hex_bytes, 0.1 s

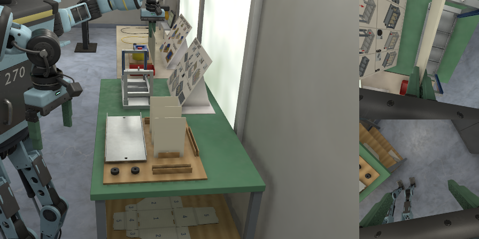R -279 445 781, 0 100 0, -31 0 -95, 110. L -111 454 1803, -1 100 6, -99 0 -17, 2. Base. Camera 772, 2 45 89, 100 -5 0

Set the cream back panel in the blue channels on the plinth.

800800800800800800000800833812800800800FFF800800800
